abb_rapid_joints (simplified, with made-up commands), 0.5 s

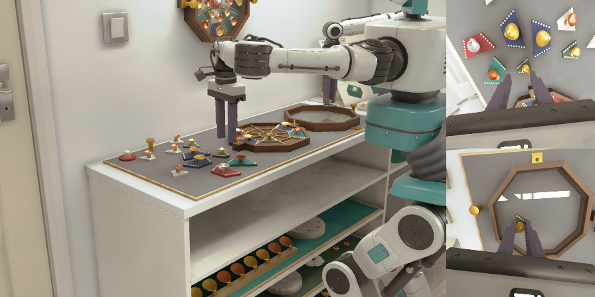R joints 102 45 -105 98 98 -84 -118, 479 -233 82, -1 -1 -100, 19 98 -1, 21. L joints 101 64 -104 102 94 -86 117, 452 346 76, 0 -1 -100, 99 -16 0, 44. Torso joints 256. Base. Camera -614 1419 550, 67 -67 -32, -71 -71 -1
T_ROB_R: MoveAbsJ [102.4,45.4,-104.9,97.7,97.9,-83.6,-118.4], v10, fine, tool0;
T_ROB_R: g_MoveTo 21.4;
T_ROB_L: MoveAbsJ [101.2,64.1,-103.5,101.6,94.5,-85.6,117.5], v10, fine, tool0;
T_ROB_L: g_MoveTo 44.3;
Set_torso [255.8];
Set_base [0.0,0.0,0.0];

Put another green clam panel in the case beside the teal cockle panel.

T_ROB_R: MoveAbsJ [101.8,21.3,-103.4,94.2,100.6,-80.3,-80.7], v400, fine, tool0;
T_ROB_R: g_MoveTo 15.3;
T_ROB_L: MoveAbsJ [101.1,70.3,-104.5,89.9,93.6,-86.0,119.4], v300, fine, tool0;
Set_torso [257.3];
